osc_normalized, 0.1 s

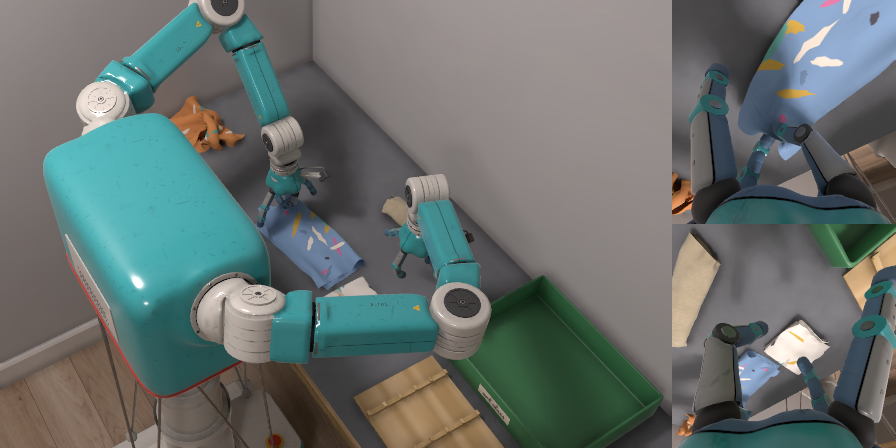R 458 -175 149, -1 1 -100, -100 -1 1, 50, tips 0 -32 123, 96 0 109, 0 32 123, -95 0 110. L 365 169 59, 1 -3 -100, 12 -99 3, 0, tips 0 -8 119, 76 0 122, 0 -21 120, -75 0 122. Base. Camera -270 -937 1484, 37 53 -76, 83 -55 2

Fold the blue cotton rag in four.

[0.000, 0.000, 0.000, 0.000, 0.000, 0.000, 0.21, 0.000, 0.000, 0.000, 0.000, 0.000, 0.000, 0.000, 0.000, 0.000, 0.000, 0.000, 0.000, 0.005, -0.023, 0.024, 0.010, 0.013, 0.001, 1.00, 0.000, 0.000, 0.000, 0.000, 0.000, 0.000, 0.000, 0.000, 0.000, 0.000, 0.000, 0.000, 0.000, 0.000, 0.000]
